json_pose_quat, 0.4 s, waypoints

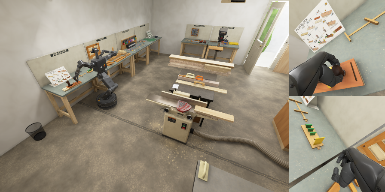R 339 -432 1066, 0 1 -100, 88 48 0, 6, tips 18 32 106, 18 62 108, 6 43 74, -10 40 66, -22 39 59. L 228 474 942, 0 -1 -100, -100 -9 0, 31, tips 17 -25 124, 24 -69 125, 6 -73 126, -10 -40 62, -21 -39 56. Base. Camera -2077 2028 2289, 35 -72 -59, -90 -43 -1
{"right": {"position": [0.339, -0.432, 1.066], "rotation": [0.002, -0.512, -0.859, -0.003], "gripper": 0.006, "thumb": [0.018, 0.032, 0.106], "index": [0.018, 0.062, 0.108], "middle": [0.006, 0.043, 0.074], "ring": [-0.010, 0.040, 0.066], "little": [-0.022, 0.039, 0.059]}, "left": {"position": [0.228, 0.474, 0.942], "rotation": [0.001, 0.738, -0.675, 0.003], "gripper": 0.031, "thumb": [0.017, -0.025, 0.124], "index": [0.024, -0.069, 0.125], "middle": [0.006, -0.073, 0.126], "ring": [-0.010, -0.040, 0.062], "little": [-0.021, -0.039, 0.056]}, "base": [0.000, 0.000, 0.000]}

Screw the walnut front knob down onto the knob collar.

{"right": {"position": [0.340, -0.431, 1.066], "thumb": [0.018, 0.031, 0.106]}, "left": {"position": [0.229, 0.475, 0.941], "rotation": [0.001, 0.502, -0.865, 0.002], "gripper": 0.017, "thumb": [0.018, -0.056, 0.113], "index": [0.021, -0.052, 0.120], "middle": [0.006, -0.055, 0.120], "ring": [-0.010, -0.040, 0.058], "little": [-0.021, -0.039, 0.053]}}
